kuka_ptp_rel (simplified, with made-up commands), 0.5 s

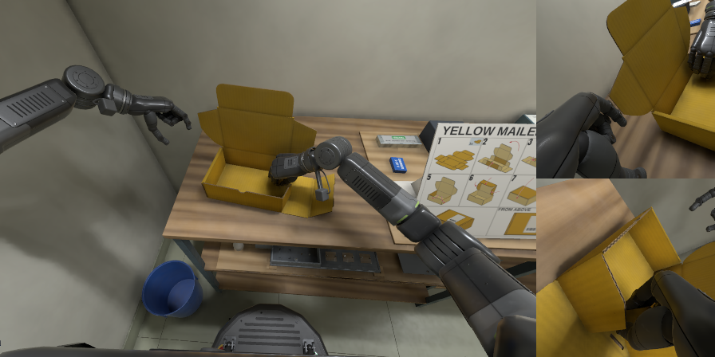R joints 45 24 -51 87 66 -60 -51, 506 -25 839, 28 6 -96, 6 100 8, 0, tips 18 43 123, 18 57 127, 5 52 124, -13 50 120, -27 52 109. L joints 87 55 -93 70 131 -52 -47, 569 282 979, -2 -26 -96, -66 73 -19, 40, tips 15 -9 124, 15 -84 125, 6 -43 74, -10 -40 66, -21 -39 60. Torso joints 317. Base. Head 2 50. Camera 77 4 1402, 62 2 -79, 3 -100 0

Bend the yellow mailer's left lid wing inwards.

R: PTP_REL {A1 -0.07, A2 0.02, A3 0.01, A4 -0.06, A5 0.04, A6 0.07, A7 -0.11}
L: PTP_REL {A1 1.28, A2 -2.11, A3 -4.60, A4 5.22, A5 -4.32, A6 15.99, A7 17.73}
L: GRIP(39.6)
